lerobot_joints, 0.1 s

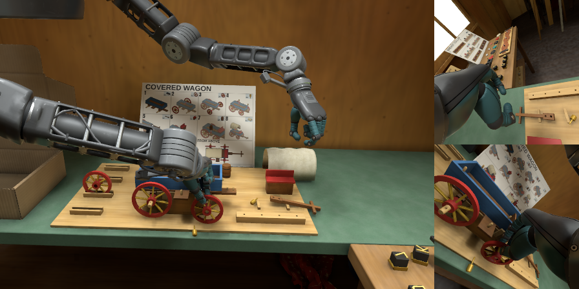R joints 40 17 -67 60 98 -51 -102, 503 21 910, 20 25 -95, -36 92 17, 3, tips 15 37 125, 24 55 126, 5 56 124, -10 43 56. L joints 42 15 -21 51 49 -60 -42, 694 217 1013, 0 -2 -100, -75 66 -1, 11, tips 17 -29 106, 18 -65 107, 6 -43 74, -10 -40 66. Torso joints 577. Base. Camera 797 -569 1308, -37 85 -37, 91 41 3
{"right_j1.pos": 40.1, "right_j2.pos": 16.6, "right_j3.pos": -66.6, "right_j4.pos": 59.7, "right_j5.pos": 97.9, "right_j6.pos": -51.0, "right_j7.pos": -102.3, "right_grip.pos": 3, "right_thumb_x.pos": 15.0, "right_thumb_y.pos": 37.3, "right_thumb_z.pos": 124.6, "right_index_x.pos": 23.7, "right_index_y.pos": 54.6, "right_index_z.pos": 125.8, "right_middle_x.pos": 5.1, "right_middle_y.pos": 55.5, "right_middle_z.pos": 124.5, "right_ring_x.pos": -10.0, "right_ring_y.pos": 43.1, "right_ring_z.pos": 56.1, "left_j1.pos": 42.5, "left_j2.pos": 15.2, "left_j3.pos": -20.7, "left_j4.pos": 51.2, "left_j5.pos": 49.5, "left_j6.pos": -60.2, "left_j7.pos": -42.1, "left_grip.pos": 11, "left_thumb_x.pos": 17.5, "left_thumb_y.pos": -28.8, "left_thumb_z.pos": 106.4, "left_index_x.pos": 17.9, "left_index_y.pos": -65.4, "left_index_z.pos": 107.4, "left_middle_x.pos": 6.3, "left_middle_y.pos": -43.4, "left_middle_z.pos": 73.8, "left_ring_x.pos": -10.2, "left_ring_y.pos": -40.4, "left_ring_z.pos": 65.9, "t1.pos": 577.5, "forward.pos": 0.0, "left.pos": 0.0, "turn_left.pos": 0.0}

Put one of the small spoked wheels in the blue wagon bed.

{"right_j1.pos": 40.1, "right_j2.pos": 16.6, "right_j3.pos": -66.6, "right_j4.pos": 59.7, "right_j5.pos": 98.0, "right_j6.pos": -51.0, "right_j7.pos": -102.4, "right_grip.pos": 0, "right_thumb_x.pos": 16.0, "right_thumb_y.pos": 48.3, "right_thumb_z.pos": 121.6, "right_index_x.pos": 22.7, "right_index_y.pos": 48.6, "right_index_z.pos": 123.8, "right_middle_x.pos": 5.0, "right_middle_y.pos": 51.6, "right_middle_z.pos": 123.5, "right_ring_x.pos": -10.0, "right_ring_y.pos": 42.7, "right_ring_z.pos": 56.1, "left_j1.pos": 42.5, "left_j2.pos": 15.3, "left_j3.pos": -20.7, "left_j4.pos": 51.2, "left_j5.pos": 49.5, "left_j6.pos": -60.2, "left_j7.pos": -42.0, "left_grip.pos": 11, "left_thumb_x.pos": 17.5, "left_thumb_y.pos": -29.1, "left_thumb_z.pos": 106.4, "left_index_x.pos": 17.8, "left_index_y.pos": -65.5, "left_index_z.pos": 107.5, "left_middle_x.pos": 6.3, "left_middle_y.pos": -43.4, "left_middle_z.pos": 73.9, "left_ring_x.pos": -10.2, "left_ring_y.pos": -40.4, "left_ring_z.pos": 66.0, "t1.pos": 577.5, "forward.pos": 0.0, "left.pos": 0.0, "turn_left.pos": 0.0}
